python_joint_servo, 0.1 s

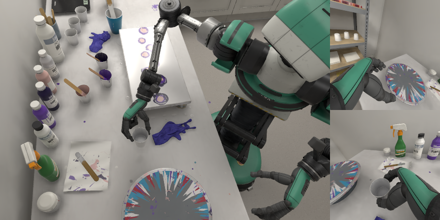R joints 111 105 -109 129 52 -29 94, 511 -336 96, 40 59 -70, 82 -57 -1, 48, tips 15 12 124, 23 77 126, 7 75 126, -10 40 60, -21 40 55. L joints 83 60 -51 134 51 -72 113, 529 80 260, 32 -70 -64, -91 -42 0, 84, tips 15 3 124, 21 -96 126, 4 -96 126, -12 -97 122, -28 -97 106. Torso joints 148. Camera 803 -99 901, -47 -23 -85, -54 84 7
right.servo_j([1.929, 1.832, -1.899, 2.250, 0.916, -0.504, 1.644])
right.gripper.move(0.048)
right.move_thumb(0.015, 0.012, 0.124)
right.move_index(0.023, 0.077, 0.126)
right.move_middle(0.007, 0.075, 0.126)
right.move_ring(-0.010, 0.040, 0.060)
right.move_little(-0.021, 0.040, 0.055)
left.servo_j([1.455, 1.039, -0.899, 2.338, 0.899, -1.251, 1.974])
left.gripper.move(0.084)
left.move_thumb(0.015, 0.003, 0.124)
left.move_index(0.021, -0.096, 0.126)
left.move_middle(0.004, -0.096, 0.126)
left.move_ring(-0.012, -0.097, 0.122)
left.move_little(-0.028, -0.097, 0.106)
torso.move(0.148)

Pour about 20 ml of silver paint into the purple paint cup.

right.servo_j([1.933, 1.881, -1.762, 2.274, 1.113, -0.610, 1.511])
right.gripper.move(0.033)
right.move_thumb(0.016, 0.019, 0.124)
right.move_index(0.023, 0.073, 0.125)
right.move_middle(0.007, 0.072, 0.125)
right.move_ring(-0.010, 0.041, 0.058)
right.move_little(-0.021, 0.040, 0.053)
left.servo_j([1.454, 1.040, -0.898, 2.339, 0.899, -1.251, 1.975])
